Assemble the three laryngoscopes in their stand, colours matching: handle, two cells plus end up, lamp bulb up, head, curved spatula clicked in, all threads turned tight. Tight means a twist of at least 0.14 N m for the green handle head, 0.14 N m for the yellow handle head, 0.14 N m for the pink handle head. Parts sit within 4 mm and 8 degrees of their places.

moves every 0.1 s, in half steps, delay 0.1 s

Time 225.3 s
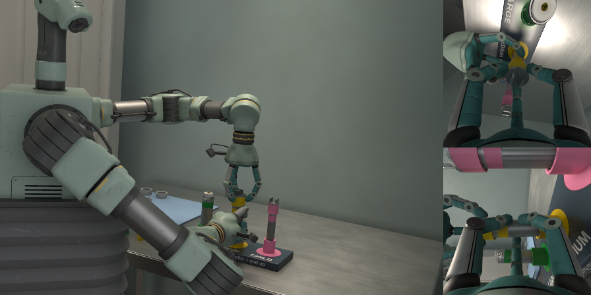C509 R525609597547500588456587524026t500483643i512503642m471515647e504600476 L522593600501600499468501595036t500527646i522487646m478487646e466539643

Rt498509496 L498498498500610500500m509506496
Rt498509496 L498498498500638500500t500492497m510505496
Rt498509496 L498498498502648498500
Rt498509496 L498498498502652498500i492506496
Rt498509496 L496496498500654498500i491506496e502482494
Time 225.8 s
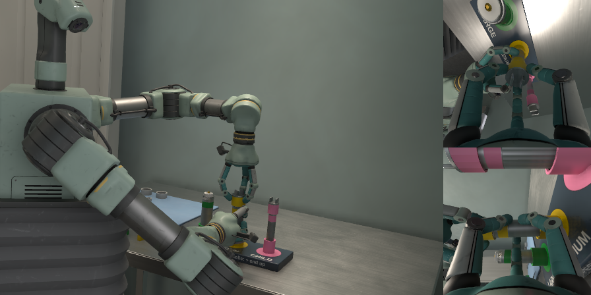C509 R525609597547500588456587524026t500483643i512503642m471515647e504600476 L522593599500600499542501591035t500526646i522487646m478488646e466535642

Rt498509496m535475476 L496496498500654500500t500491497i490507496m511506495
Rt498509496 L498496500500654500500t500490497i489507496m512507495
Rt498508496 L498498498500654498500
Rt498508496 L498498498500654498500
Rt498508496 L496498498500654498500i489508495
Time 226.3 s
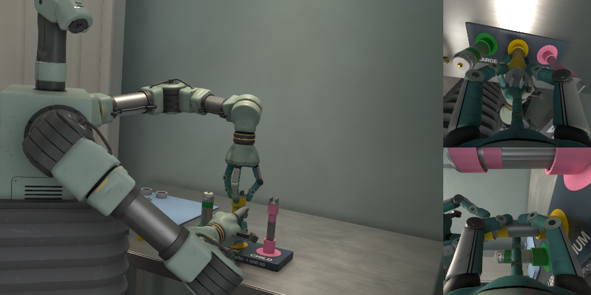C509 R525609597547500588456587524026t500483643i512503642m471515647e504600476 L522593600500600500599500510035t500526646i522487646m478488646e466531642

Rt498509496 L496498498500654500500
Rt498509496m536475475 L496496498500654500500
Rt498509496 L498498498500654500500
Rt498509496 L498498498500654498500
Rt498509496 L498498498500654498500
